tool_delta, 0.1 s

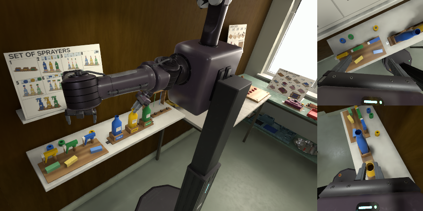R -69 710 1037, -53 80 -29, -49 0 87, 22. L -309 641 784, -7 96 25, 97 0 26, 110. Base. Camera 1691, 7 53 84, 99 -13 0

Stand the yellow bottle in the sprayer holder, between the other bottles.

R497500504500500500478 L500500500 B500500500
